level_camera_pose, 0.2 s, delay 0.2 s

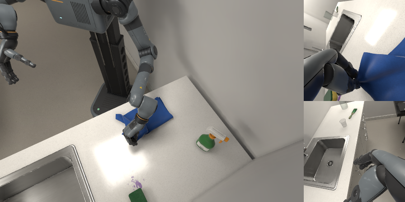R -517 626 465, 57 65 -51, -82 41 -40, 96, tips 17 -13 122, 29 106 124, 6 107 125, -18 107 121. L -65 915 278, 16 93 -34, 89 1 45, 0, tips 16 -41 124, 24 -54 126, 6 -44 123, -13 -47 121. Camera 1890, 2 88 48, 100 -3 0
R371657366557565449418541460096t500500500i500500500m500500500r500500500 L484729319516593466589501545000t500500500i500500500m500500500r500500500

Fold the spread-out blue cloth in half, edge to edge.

L483729309516593466589501545000t506463480i498525488m500507496
